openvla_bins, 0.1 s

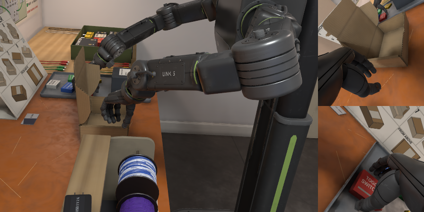R -279 -63 1352, -9 90 42, -99 -4 -12, 65, tips 12 1 104, 18 79 105, 4 78 105, -10 79 102, -23 77 91. L -101 40 924, -14 87 47, 67 44 -60, 20, tips 12 -23 104, 18 -55 105, 3 -56 105, -11 -56 102, -23 -58 91. Base. Camera 563, 9 -90 -42

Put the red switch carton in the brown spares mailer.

128 129 128 128 128 128 205 128 128 128 128 128 128 128 128 128 128 128 128 128 128 128 128 128 128 128 128 128 64 128 128 128 128 128 128 128 128 128 128 128 128 128 128 128 128 128 128
